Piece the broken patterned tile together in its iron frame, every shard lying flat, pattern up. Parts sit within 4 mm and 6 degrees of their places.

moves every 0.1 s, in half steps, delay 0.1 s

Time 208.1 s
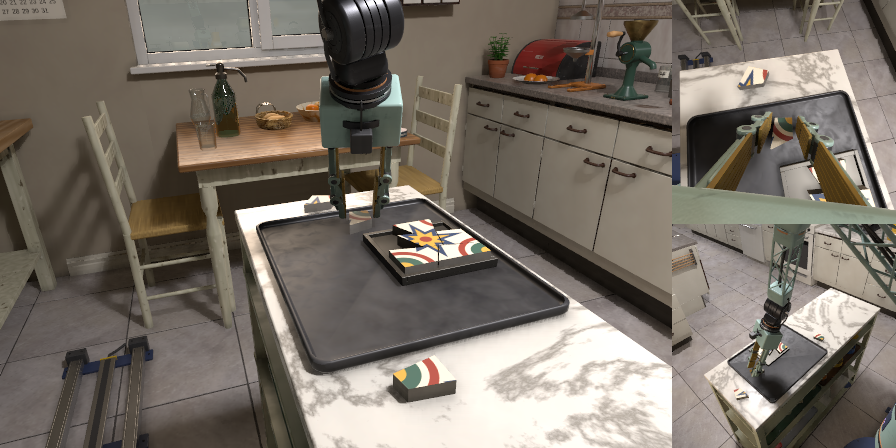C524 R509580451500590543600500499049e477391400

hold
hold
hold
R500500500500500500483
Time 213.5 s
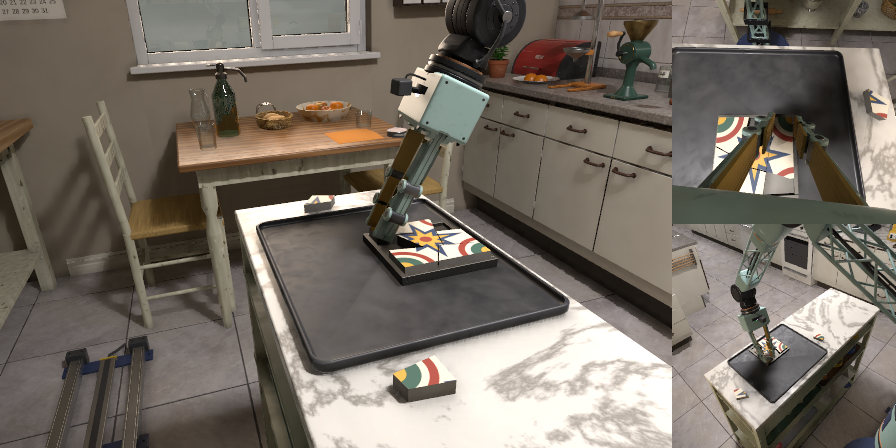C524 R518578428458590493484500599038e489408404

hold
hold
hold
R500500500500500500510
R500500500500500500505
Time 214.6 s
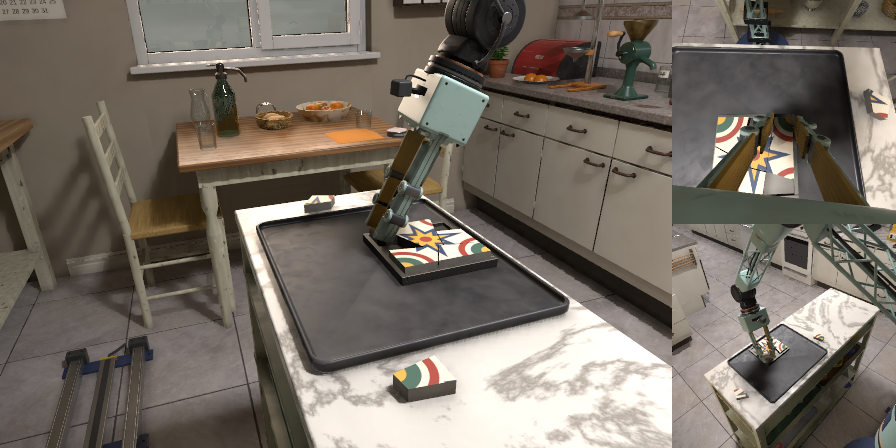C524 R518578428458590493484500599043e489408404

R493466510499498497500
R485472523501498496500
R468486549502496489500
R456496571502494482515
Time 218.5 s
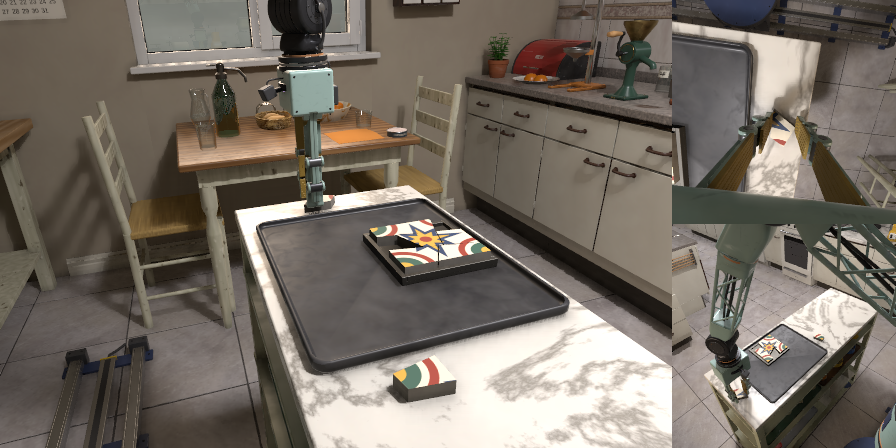C524 R486582477500600500471500596046e449392438

R500472500
R501446498
R506434487499490502500
R515452474499476502500
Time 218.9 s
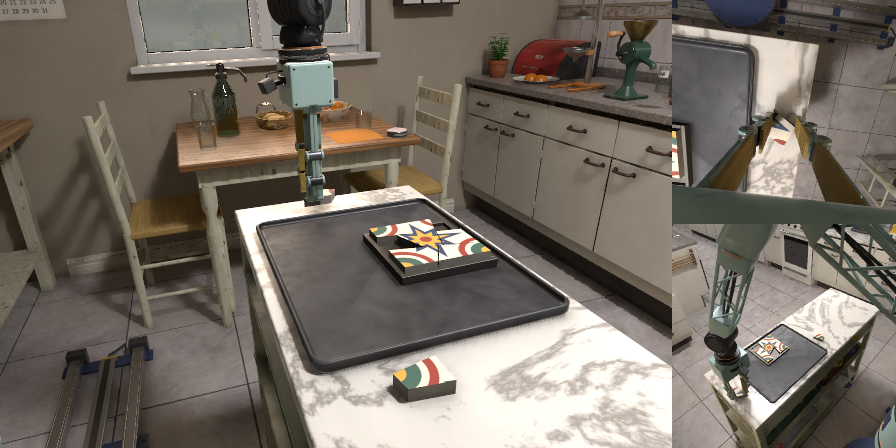C524 R486574477501600501470500595046e446386434

R529476452499460502500
R537490436500446500500
R542500427500438500500
R542502427498436499500
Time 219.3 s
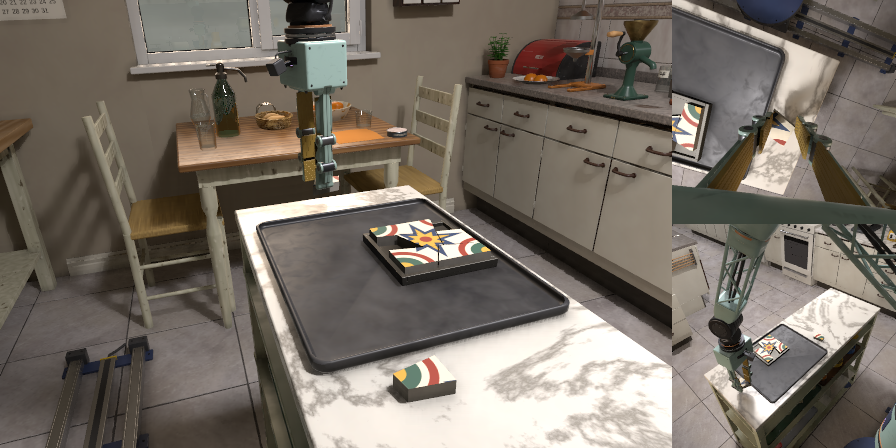C524 R492570467500600501441499581046e451382425

R544504426498436499500
R544504426498436499500
R542504425498436499500
R541502426497436498500
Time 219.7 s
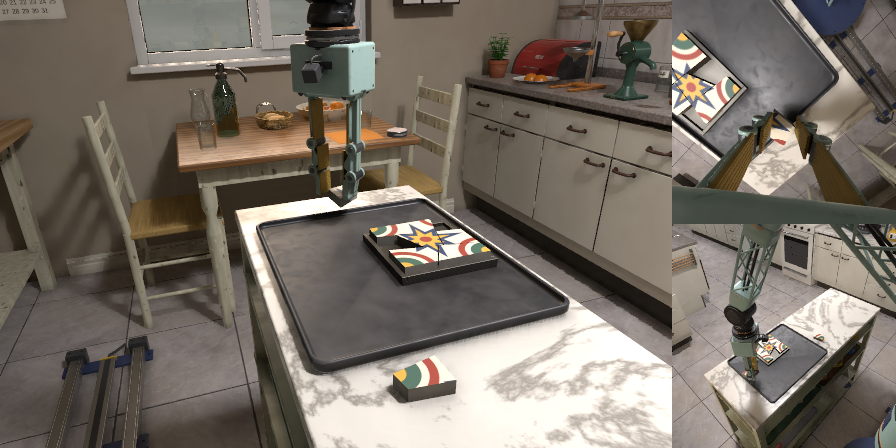C524 R501570452499600501411498546046e458382415

R542504427497436498500
R542504427497436498500
R544504426498436499500
R544502426498436499500
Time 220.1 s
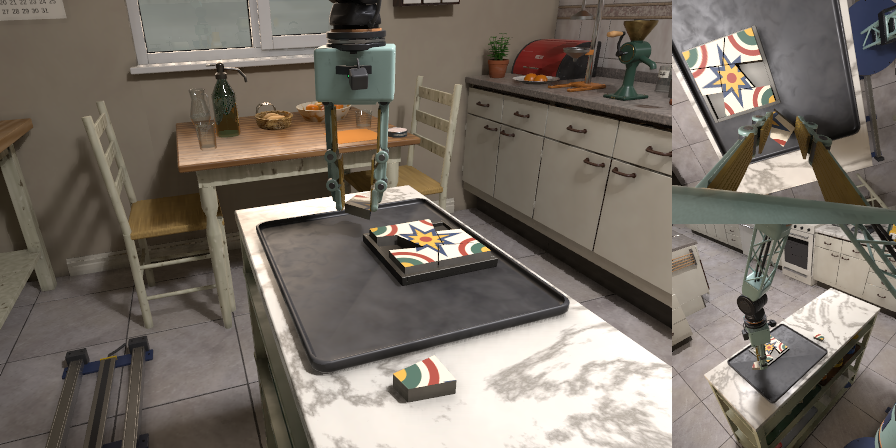C524 R511571435499600501400499496046e465382406

R544502426498436499500
R542504427498438499500
R539502432499442497500
R535502439499448497500
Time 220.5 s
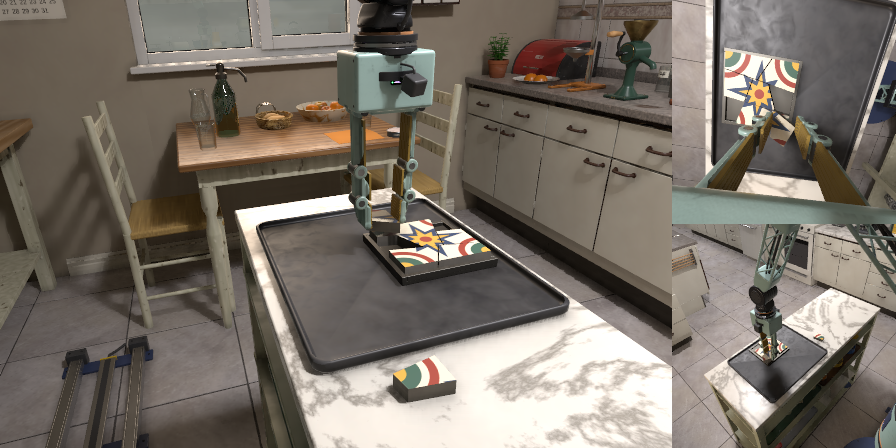C524 R519572422499600501410499457046e472383396

R525500454497460498500
R516502472497476498500
R508500488498490499500
R502500497498496499500
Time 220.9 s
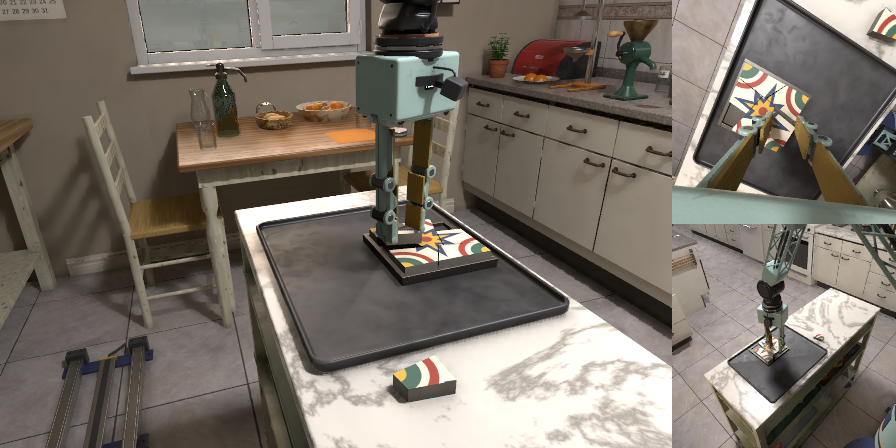C524 R524572414499600500423500436046e474384391

hold
hold
hold
R500502500
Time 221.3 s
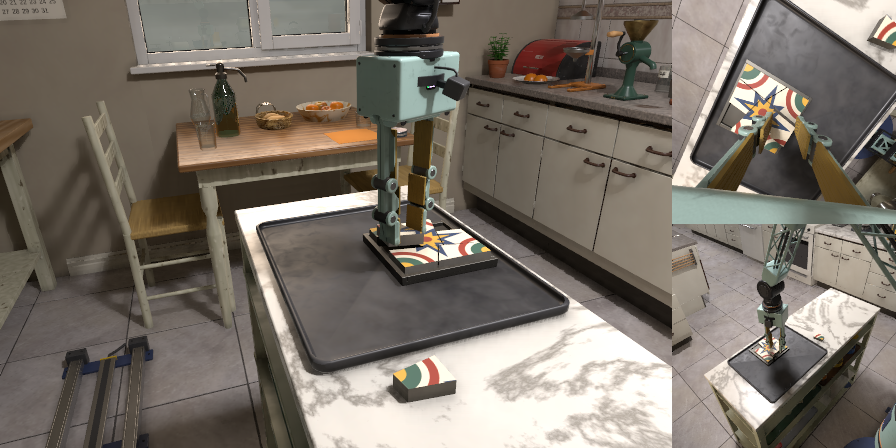C524 R524572414500600500424500436046e474384392

R498506499
R498508499
R500510500
R503510499
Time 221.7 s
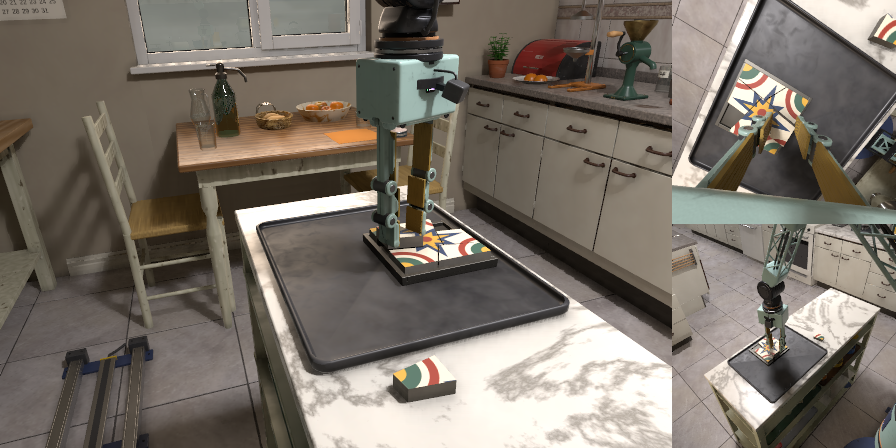C524 R524574413500600500423500436046e475385392

R506510499
R504508498
R501508498
R500508500
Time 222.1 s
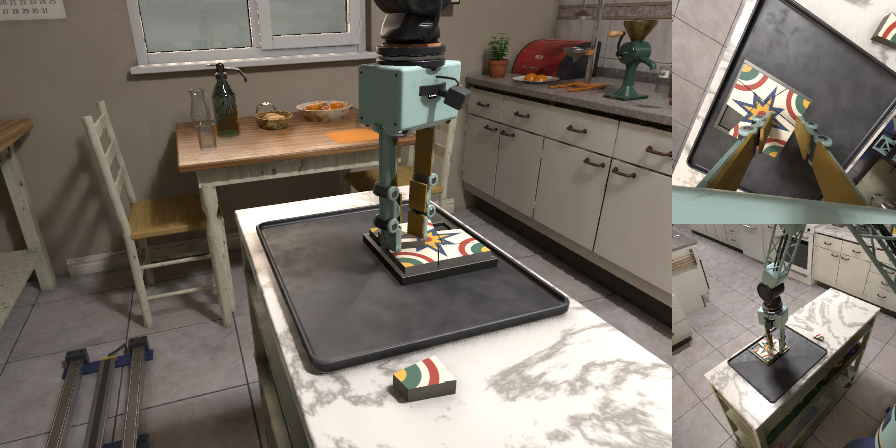C524 R525576413499600500423499436046e476386392

R500506500
hold
R500502500
hold
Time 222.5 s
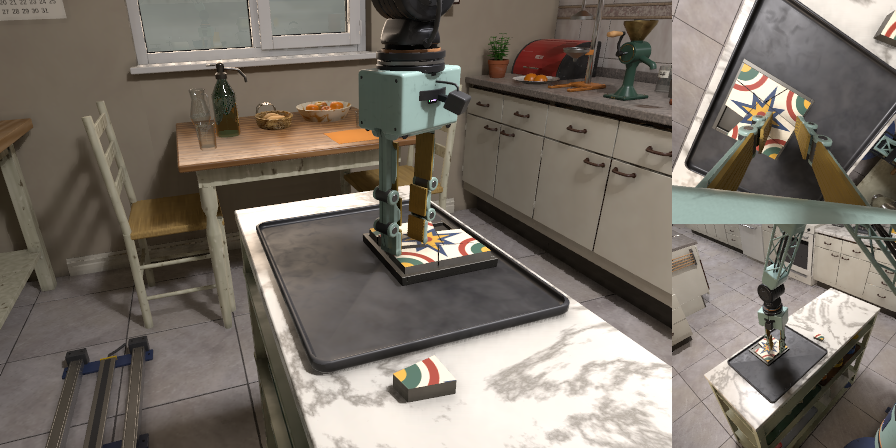C524 R525577413500600500423499436046e477387393

hold
R500500500500500500510
R500500500500500500506
hold
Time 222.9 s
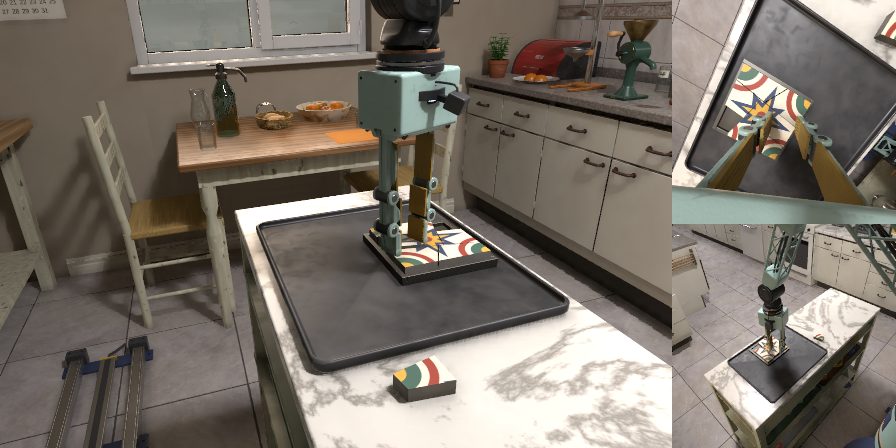C524 R525577413500600500423500436046e477387393

hold
hold
hold
R500492500
R501482498
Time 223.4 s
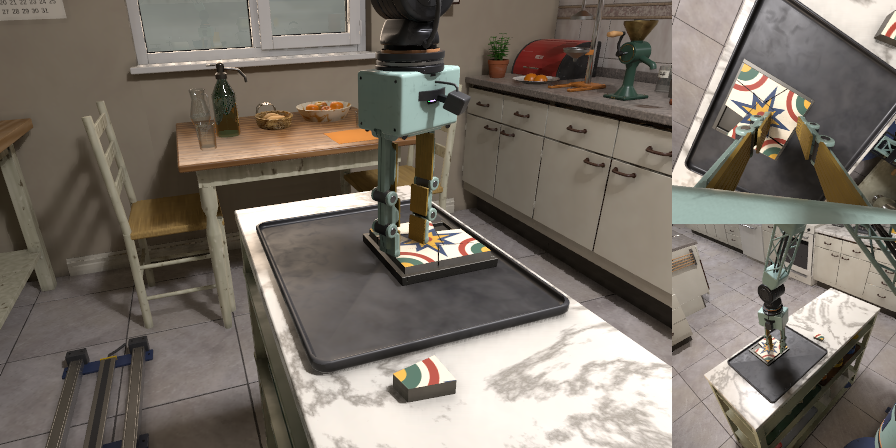C524 R525577413500600500423500436052e476386392

R500478488500502500500
R499482473500504500500
R497492443500508500500
R495496416500512500513
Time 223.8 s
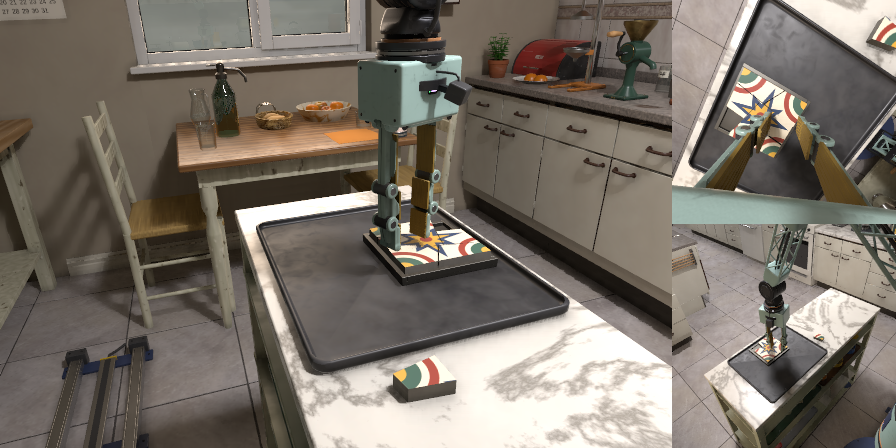C524 R525573408500600500422500438052e475383388

R494502396502514501500
R494502391499514502500
R493504390499514502500
R494502391497516501500
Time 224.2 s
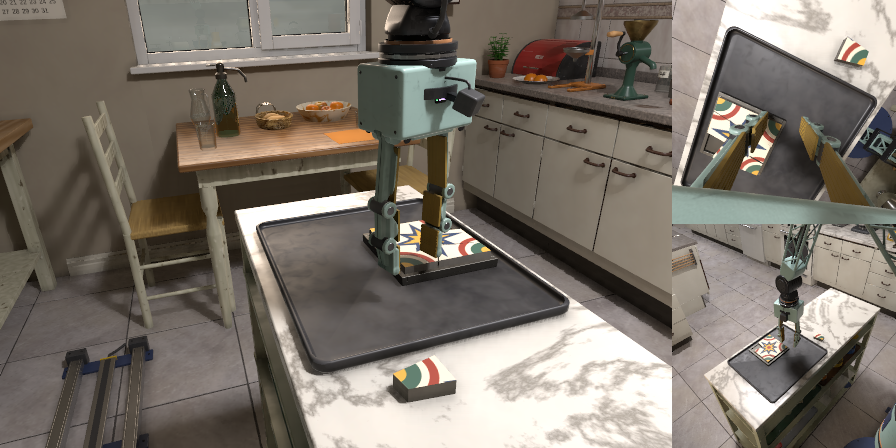C524 R524573386500600501416500446065e478381373

R494504391497516501500
R495502394497514501500
R493504393497514501500
R494502391496514499500
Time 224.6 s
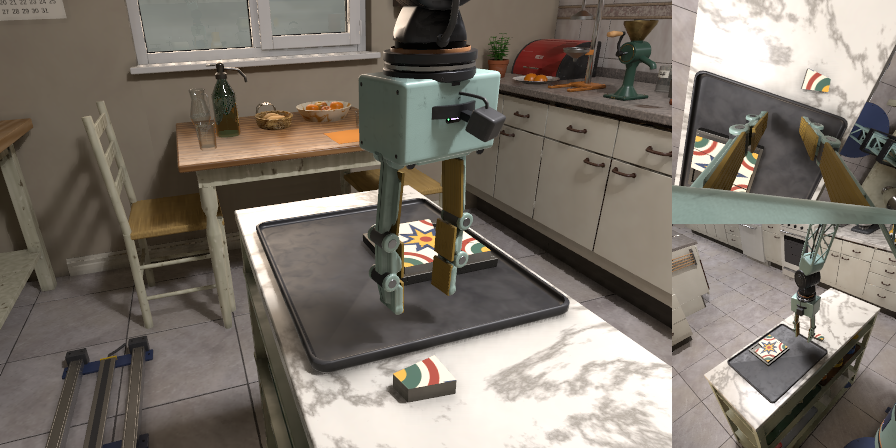C524 R523574364500600502410501456065e479380357

R494502399496514499500
R494502410497512501500
R495502435496510502500
R498502458
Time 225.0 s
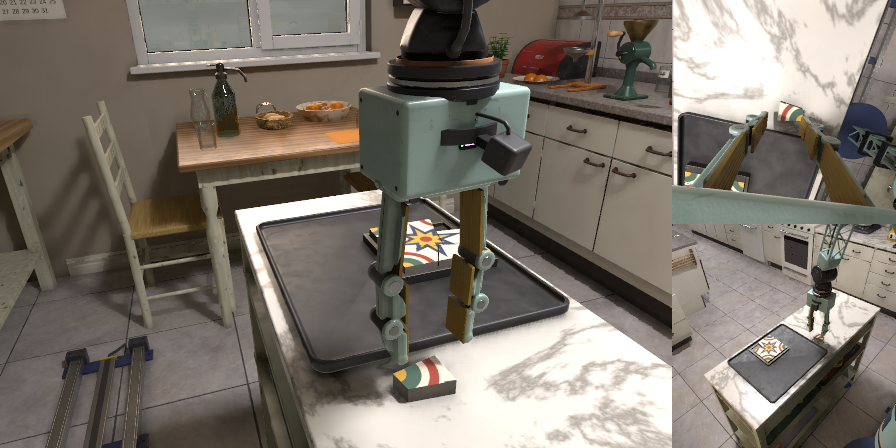C524 R522574346500600502407501463065e480380344

R499500483496502499500
hold
hold
hold
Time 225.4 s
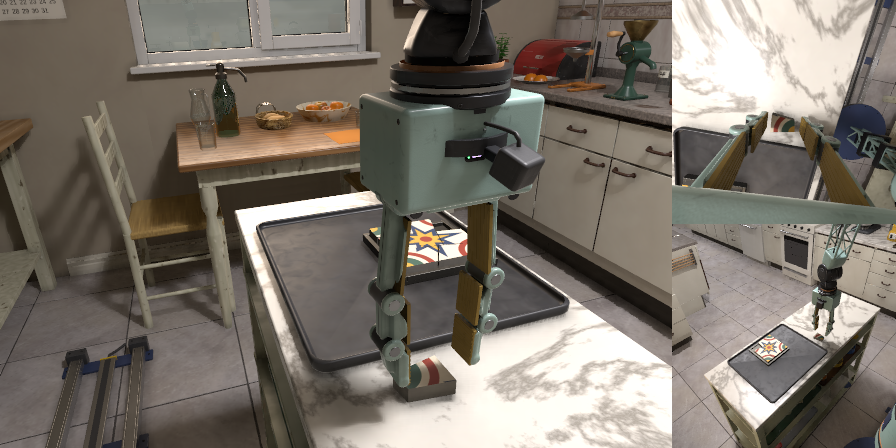C524 R522574343500600501406501465065e480380343

R502518501
R502532501
R503536499
R498526499
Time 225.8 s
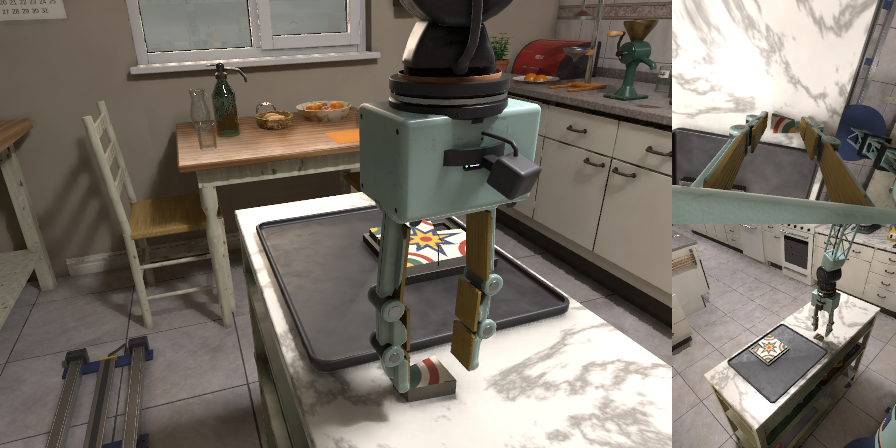C524 R523579343500600500407500464065e484384343

R498514499
R500510500
hold
hold
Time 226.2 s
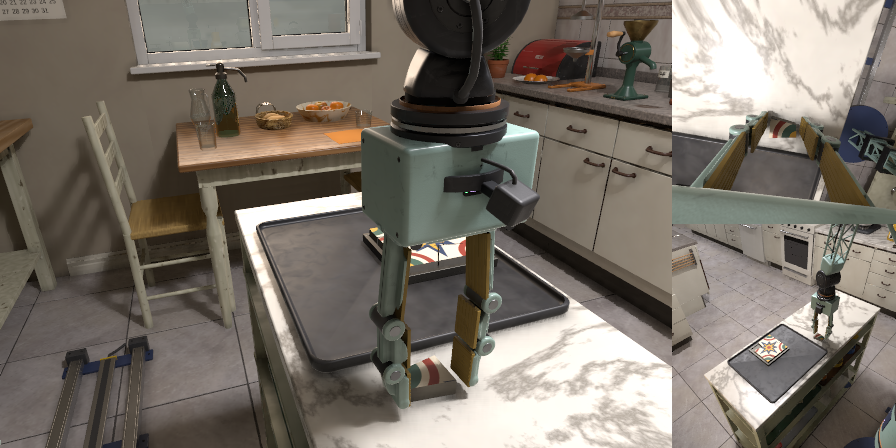C524 R522582343500600500407500464065e485385343

hold
R500500500500500500484
R500500500
hold
hold
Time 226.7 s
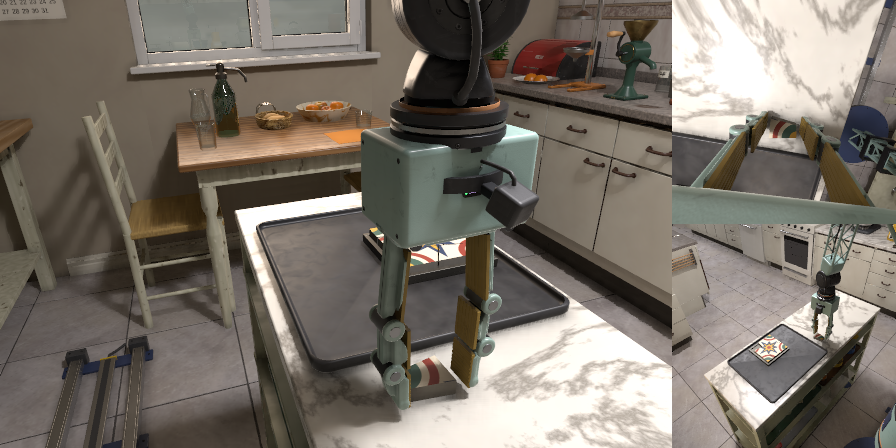C524 R522582343500600500407500464053e485385343

hold
hold
R500500500500500500495
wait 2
R500472500
R501446503500502500500
